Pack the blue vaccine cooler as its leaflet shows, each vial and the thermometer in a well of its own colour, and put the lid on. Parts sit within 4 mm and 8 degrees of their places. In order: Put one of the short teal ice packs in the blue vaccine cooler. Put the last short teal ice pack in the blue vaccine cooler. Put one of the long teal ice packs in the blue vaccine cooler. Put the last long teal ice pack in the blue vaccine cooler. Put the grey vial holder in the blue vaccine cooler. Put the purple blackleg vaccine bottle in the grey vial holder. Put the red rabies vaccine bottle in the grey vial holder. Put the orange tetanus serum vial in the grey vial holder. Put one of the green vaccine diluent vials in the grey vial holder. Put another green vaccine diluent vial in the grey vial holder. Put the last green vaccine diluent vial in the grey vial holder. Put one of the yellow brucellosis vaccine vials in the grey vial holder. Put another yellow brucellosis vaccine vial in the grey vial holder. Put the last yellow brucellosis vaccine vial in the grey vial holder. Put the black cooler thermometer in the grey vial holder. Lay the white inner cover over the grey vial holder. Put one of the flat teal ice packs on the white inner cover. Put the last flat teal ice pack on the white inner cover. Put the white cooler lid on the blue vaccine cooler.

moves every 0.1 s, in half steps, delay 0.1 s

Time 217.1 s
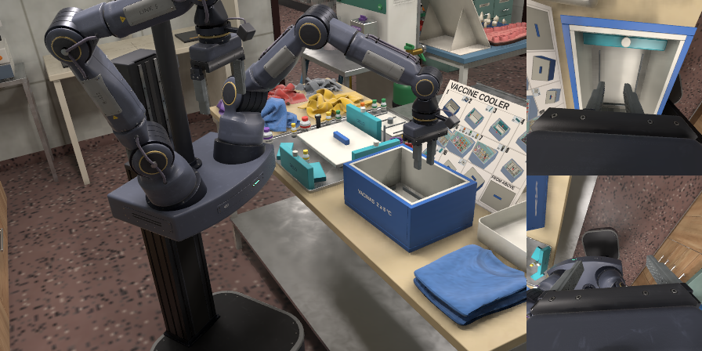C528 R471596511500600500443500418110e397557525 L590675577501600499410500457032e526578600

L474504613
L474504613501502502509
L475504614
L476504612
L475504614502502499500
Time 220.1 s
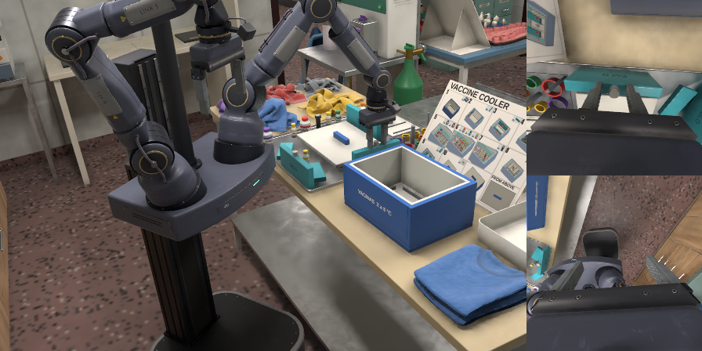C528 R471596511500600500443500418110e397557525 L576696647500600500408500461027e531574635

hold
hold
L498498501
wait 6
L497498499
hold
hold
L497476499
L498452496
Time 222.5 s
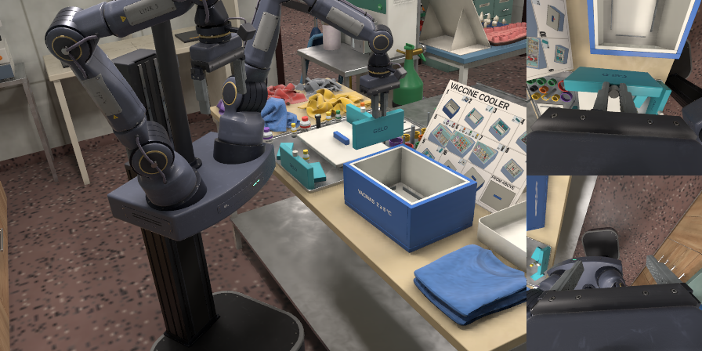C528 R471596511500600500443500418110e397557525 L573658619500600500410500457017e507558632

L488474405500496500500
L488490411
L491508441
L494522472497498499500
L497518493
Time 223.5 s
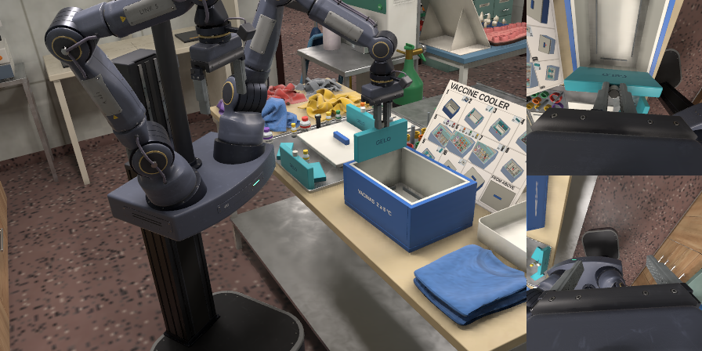C528 R471596511500600500443500418110e397557525 L570659601500600500411500455017e508559623

L498548505
L497560503
L495566504
L495570504503500501500
L495570504
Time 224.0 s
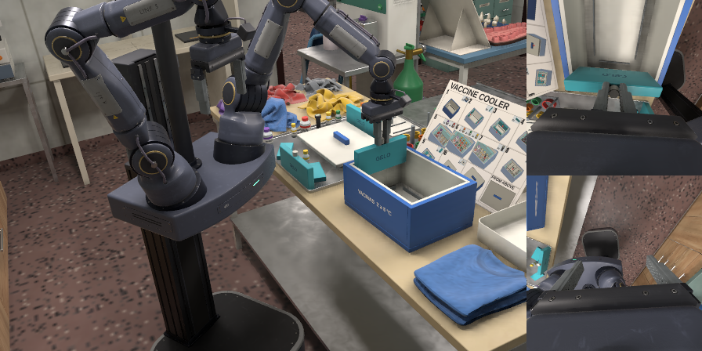C528 R471596511500600500443500418110e397557525 L570678601499600501411500455017e515564617

L497566503
L497554503
L496544502
L498532501
L498526501
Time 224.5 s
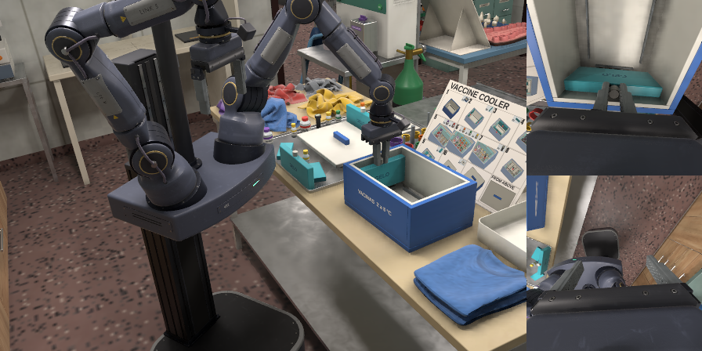C528 R471596511500600500443500418110e397557525 L570690602499600501411500455017e523570613

L498512501
hold
hold
L498500501500500500515
hold
hold
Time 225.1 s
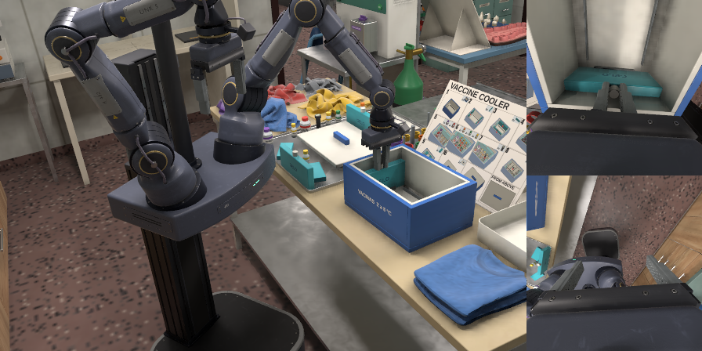C528 R471596511500600500443500418110e397557525 L570692602499600501411500455026e524571612

hold
L499498503
hold
L499488503
L498472501
L498450501
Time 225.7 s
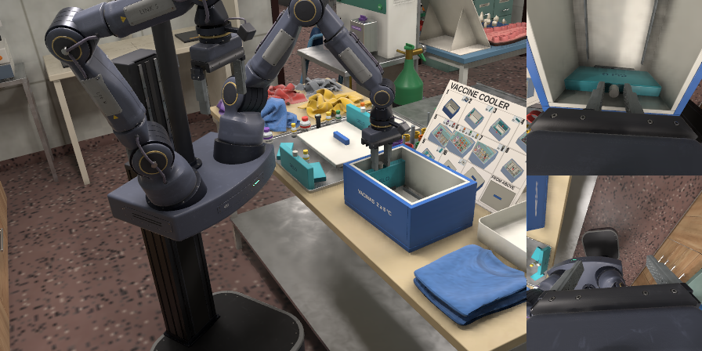C528 R471596511500600500443500418110e397557525 L570690602499600501411500455032e523570613

L498432501e462470513
L500428520500492500500
L500438553500480500500
L501460585500470500500
L501486598500466500500
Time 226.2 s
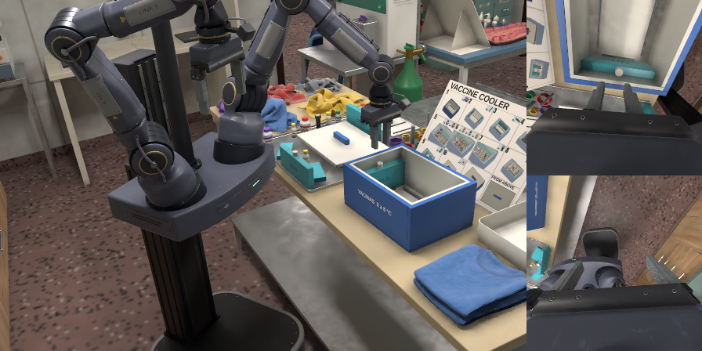C528 R471596511500600500443500418110e397557525 L570675611499600501417500444032e514563621

L504500601500462500500
L503504604500462500500
L502504602500464500503
L502502602500462500500
L503502604500462500505
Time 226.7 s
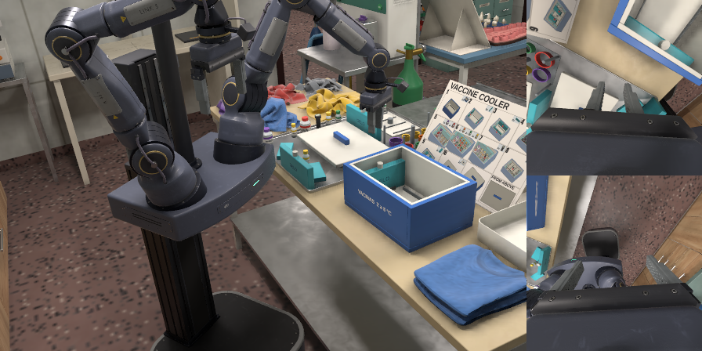C528 R471596511500600500443500418110e397557525 L572675641499600500443499418033e516563631

L502504602500464500500e518510520
L502504602502464499503
L502502602502462499500
L501502600500462500500
L502504602500462500500
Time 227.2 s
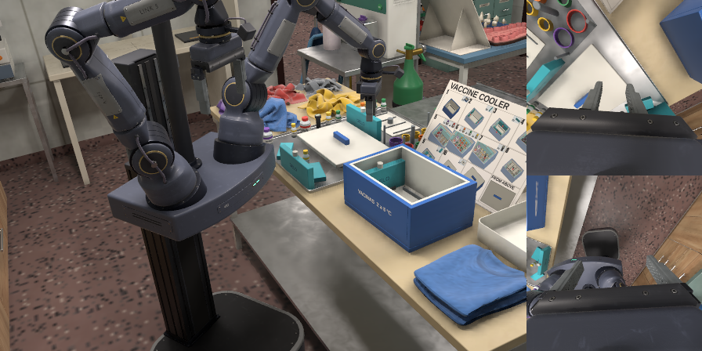C528 R471596511500600500443500418110e397557525 L573676664499600500470499405040e521566637

L503504604502462499504
L502502602501462497500
L502502602501464497500
L500502603500464500500
L501504600500464500500
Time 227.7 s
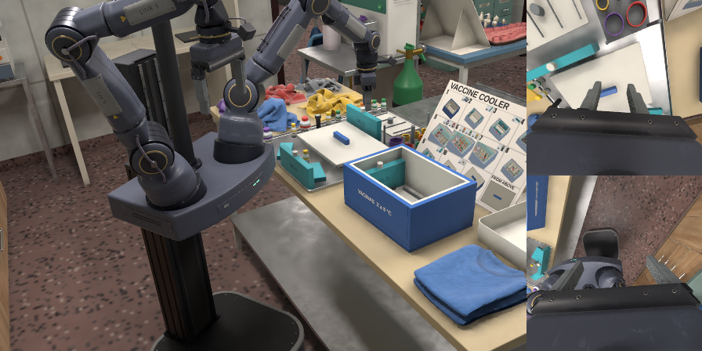C528 R471596512500600500443500418110e397557525 L574678694499600500507500400044e530574646

L501504600502462499500e536546536
L502504602502462499500e534550542
L502506602501462497500e531556550
L500518588499468498500
L499534562500478500500
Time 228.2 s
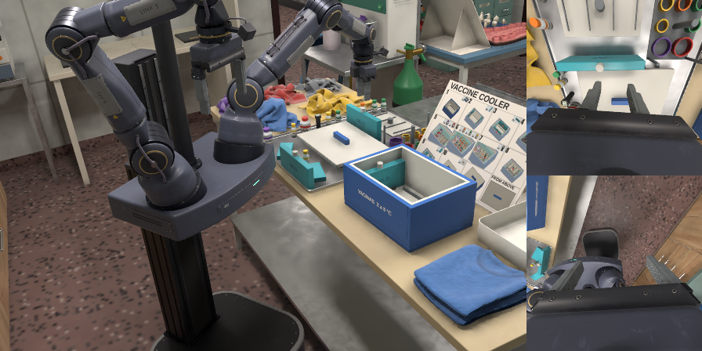C528 R471596512500600500443500418110e397557526 L575681719499600499538500408044e538588658

L500534533502488499500
L499518513
hold
hold
hold
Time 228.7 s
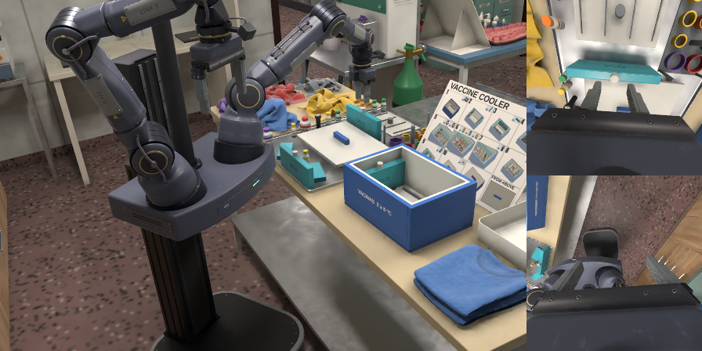C528 R471596512500600500443500418110e397557526 L576685722500600500541500409044e540593661

L496518500
L495536498
L495540498
L497532499
L498526501
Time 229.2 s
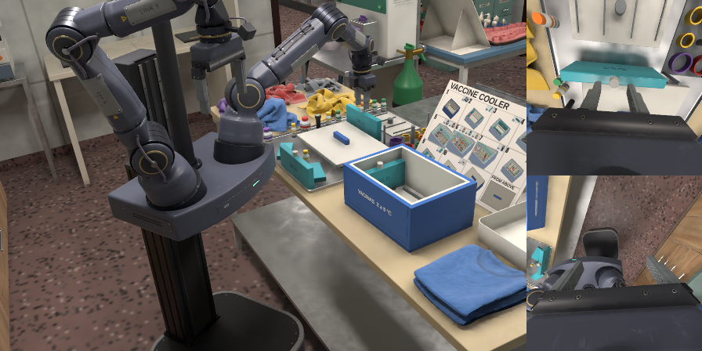C528 R472596512500600500443500418110e397557526 L575693722500600500541500409044e542596662

L497522499
L497512499
L497502499
L497498499
L497498499500500500460
L497498499500500500460
L497498499500500500460
hold
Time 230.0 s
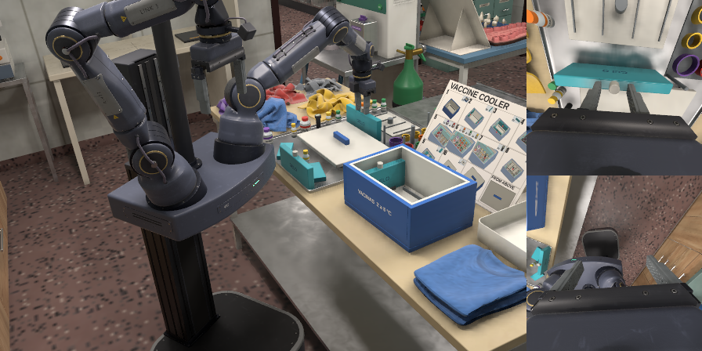C528 R471596512500600500443500418110e397557526 L575696722500600500541500409044e542598662

hold
L498496501499500498466
hold
hold
L497498499500500500500
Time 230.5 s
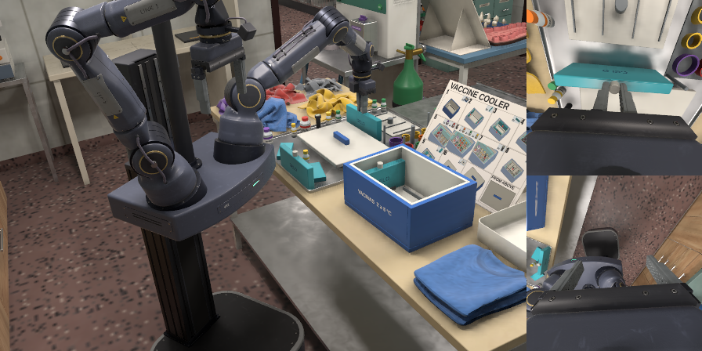C528 R471596512500600500443500418110e397557526 L576696722500600500541500409017e542598663

hold
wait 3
L497472499
L497444499
L499412498
L498394490e477450478
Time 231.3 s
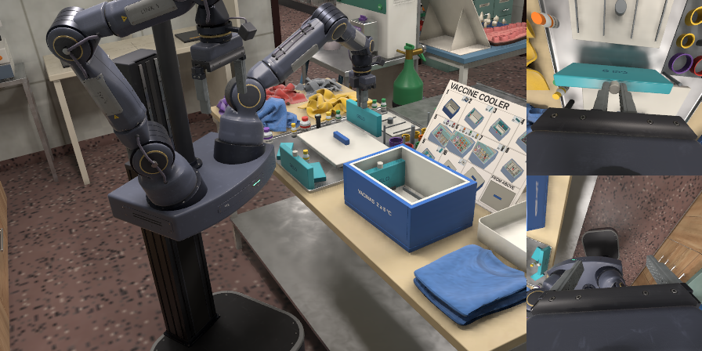C528 R472596512500600500443500418110e397557526 L576687721500600500541500409017e540593661

L502390471e475444465
L507402447
L511422423
L514440406500498500500
L518462393
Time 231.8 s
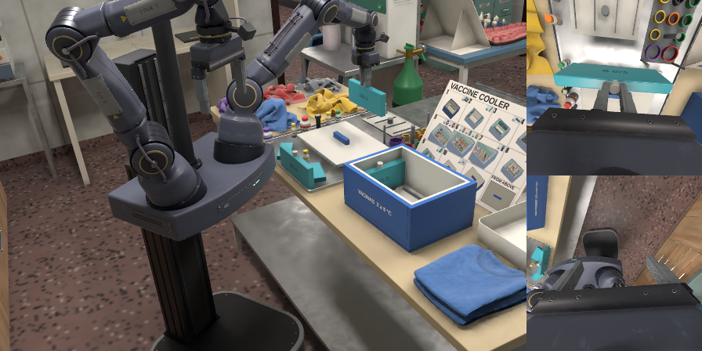C528 R471596512500600500443500418110e397557526 L578665706500600500542500409017e532578649

L517474391
L516482390
L518484389
L517486387e481480447
L518486389
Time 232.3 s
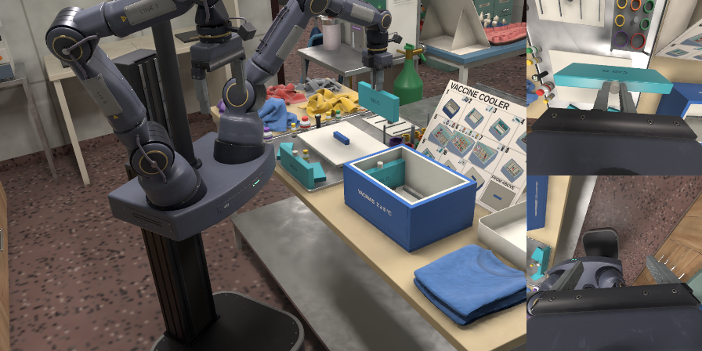C528 R471596512500600500443500418110e397557526 L583660678500600500542501409017e525569635

L517486387
L517486387500498500500
L516486390
L518486389
L517486391
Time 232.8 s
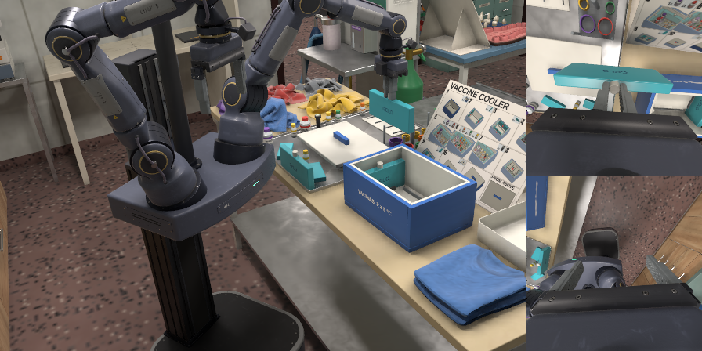C528 R471596511500600500443500418110e397557525 L588658648499600501543501410017e521567623

L518486389
L516486390e498508446
L518486389499498498500e499512444
L517486391
L517488391
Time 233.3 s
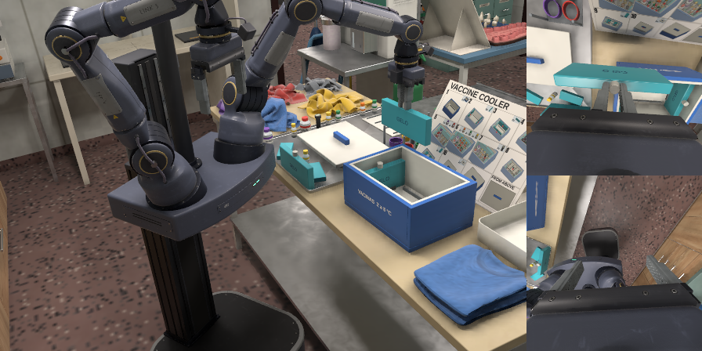C528 R471596511500600500443500418110e397557525 L593655616500600501544501410017e520569609

L517488387
L517490391
L518496389
L516506394
L511518423
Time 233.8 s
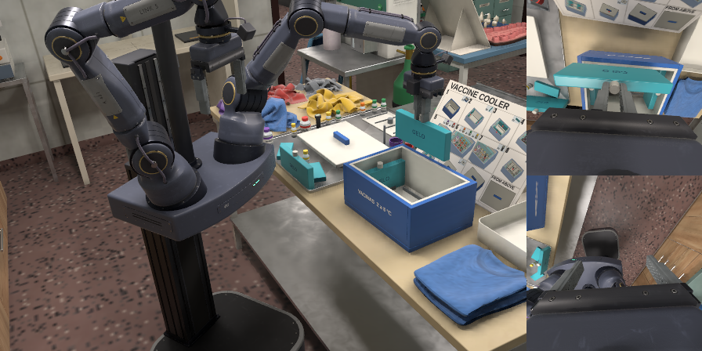C528 R471596511500600500443500418110e397557525 L598655588500600501544501410017e522577597

L506524455
L503516483
hold
hold
hold
L496496502500498500500
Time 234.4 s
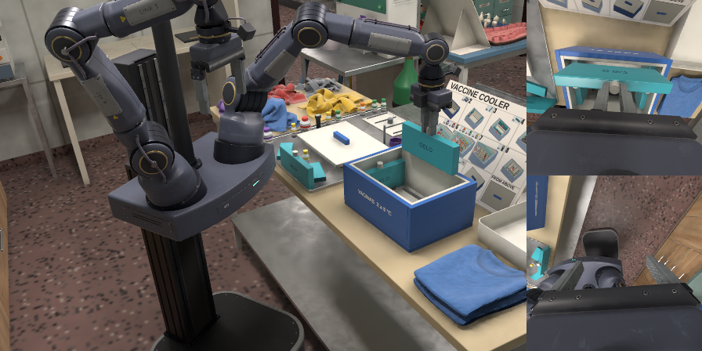C528 R471596511500600500443500418110e397557525 L599658584500600500544500410017e524580594

L498500501
L499512503
L499528503e507514490
L499548503e511520486
L499560503e513526485
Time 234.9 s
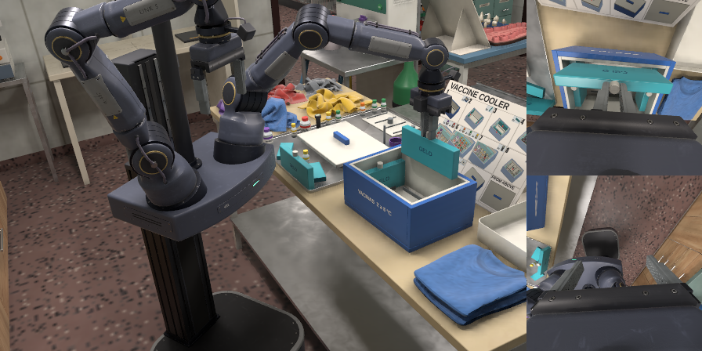C528 R471596511500600500443500418110e397557525 L599666584500600500545500411017e525582593

L500568504
L502568504501500497500
L502568504
L499566503
L499554503
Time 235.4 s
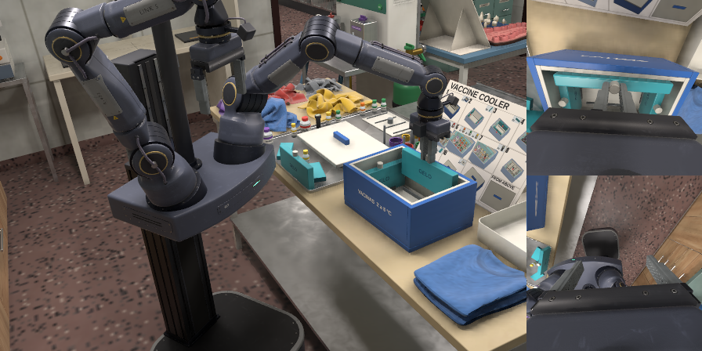C528 R471596511500600500443500418110e397557525 L599685585501600501545500411017e529590590

L498540501
L498530501
L498524501
hold
L499502503
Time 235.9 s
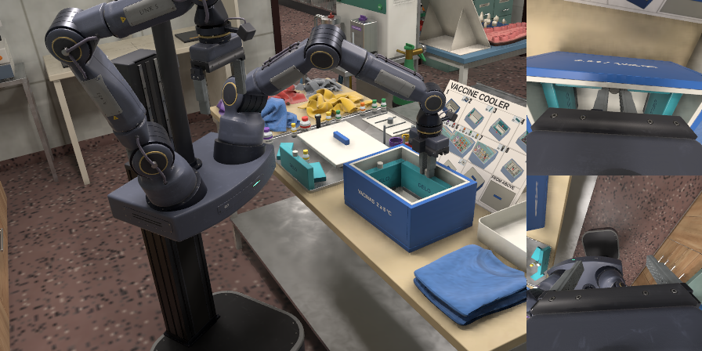C528 R471596511500600500443500418110e397557525 L599692585501600501545500411017e531594589

hold
hold
L498500501501500497515
hold
L498500501500500500500
hold
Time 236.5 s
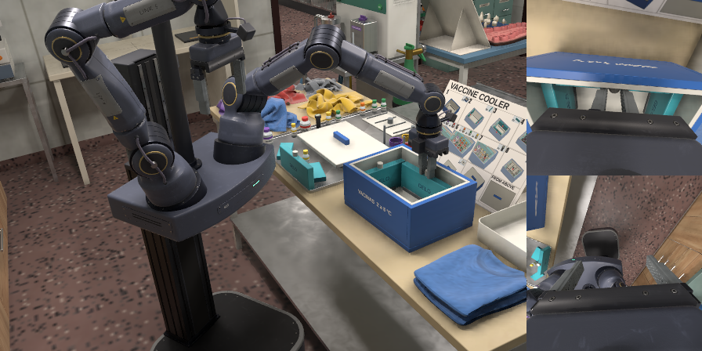C528 R471596511500600500443500418110e397557525 L599692585501600501545500411032e531594588

hold
hold
L498488501
L498468501
L498446501
L499432503
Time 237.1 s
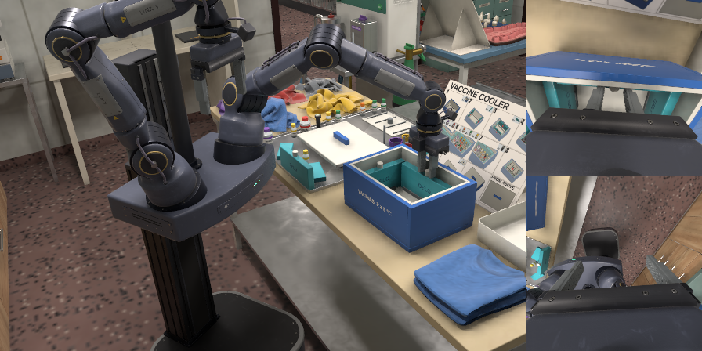C528 R471596511500600500443500418110e397557525 L599687584501600501545500411032e530591589

L499428503e482474504
L498436501
L497456499
L499478503
L499494503
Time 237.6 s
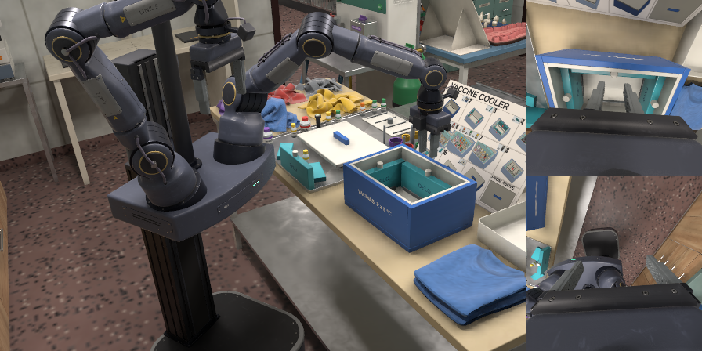C528 R471596511500600500443500418110e397557525 L599674584501600501545500411032e526585591

hold
hold
B497500505
B489501518
B479503537
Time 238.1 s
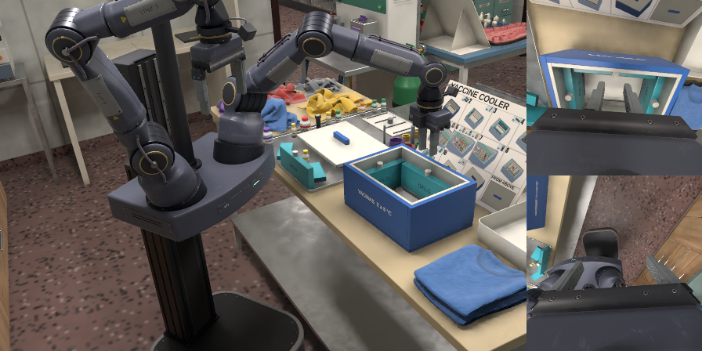C528 R472596512500600500445500417110e397557526 L599674589501600501547501412032e525585594

B470503552
B466503559
B465503560
B471503550
B480502535
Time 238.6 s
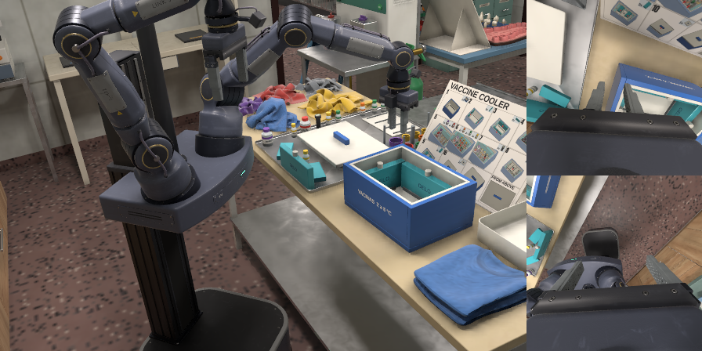C528 R474596533500600500462500408110e399557530 L584673632501600501563500422032e512585622

hold
hold
hold
hold
hold
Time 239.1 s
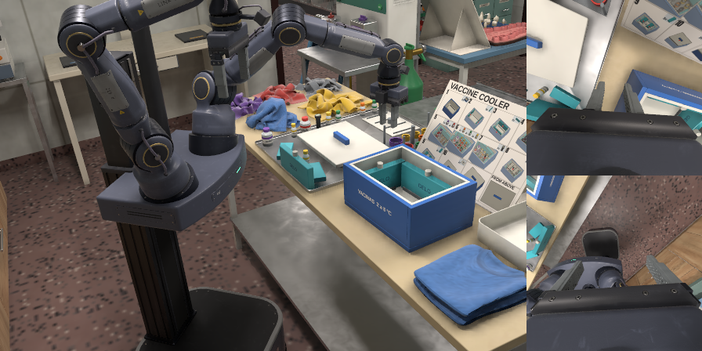C528 R476596535500600500464500407110e400557531 L582674636501600501565500424032e510586625

L482478504500502500500
L464464503500504500500
L434464504500508500500
L405480508500510500503
L390496510498512501500
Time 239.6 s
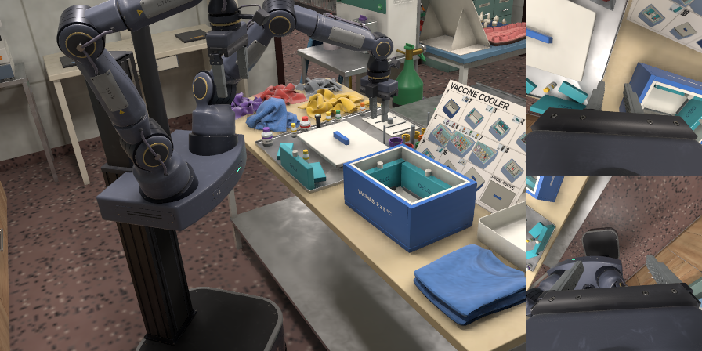C528 R475596535500600500464500407110e399557531 L567668638501600501560500420033e499575626

L389506511498512501508
L390512510501512502500e435454512
R500500500 L389514511501512502504e435458512
L392514509500512500500
L390516510500512500500
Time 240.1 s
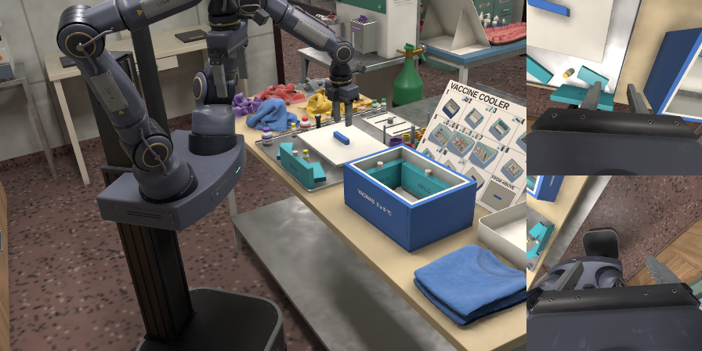C528 R475596535500600500464500407110e400557531 L539671640501600500551499414044e482562631

L390518510501512502500
L392522509501512502500
L395532510498512501500
L401540510498510501500
L429546508501506502500
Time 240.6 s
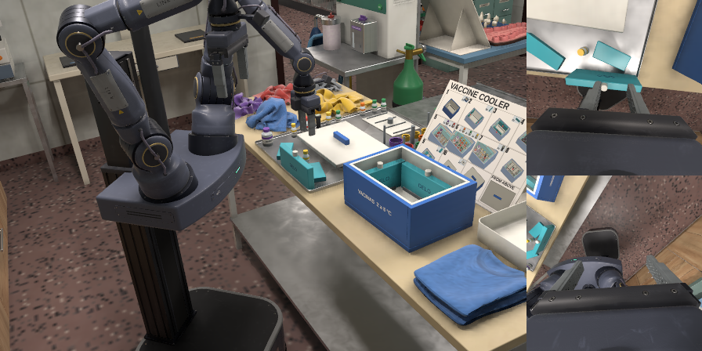C528 R475596535500600500464500407110e400557531 L512680643501600499542499409044e470555640

L456546505501504502500
L479532503
hold
hold
hold
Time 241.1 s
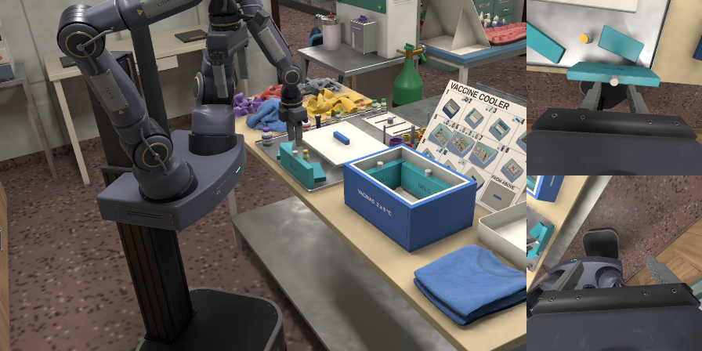C528 R475596535500600500464500407110e400557531 L509685643500600500541500409044e474556639

L498518501
L498538501
L499542503
L501532502
L498526501
